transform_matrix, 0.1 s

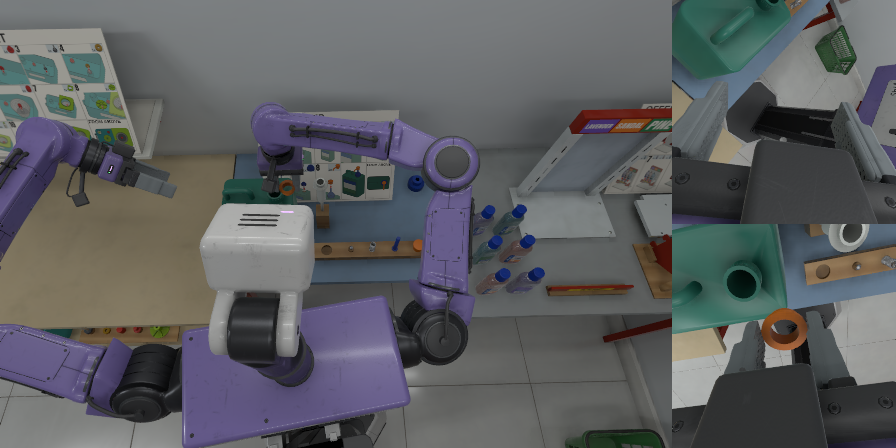R 473 -23 327, -1 -1 -100, -15 -99 1, 39. L 470 230 410, -14 -73 -67, -75 -36 55, 94. Base. Camera -22 -57 1096, 43 -8 -90, -18 -98 0
right matrix: 0.989 -0.148 -0.006 0.473 -0.148 -0.989 -0.009 -0.023 -0.005 0.009 -1.000 0.327; gripper: 0.039
left matrix: 0.646 -0.751 -0.140 0.470 -0.581 -0.364 -0.728 0.230 0.496 0.551 -0.671 0.410; gripper: 0.094
base: 0.000 0.000 0.000

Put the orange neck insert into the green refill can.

right matrix: 0.989 -0.147 0.006 0.501 -0.147 -0.989 0.000 0.013 0.005 -0.001 -1.000 0.320; gripper: 0.029
left matrix: 0.645 -0.751 -0.140 0.470 -0.581 -0.363 -0.729 0.230 0.496 0.552 -0.671 0.410
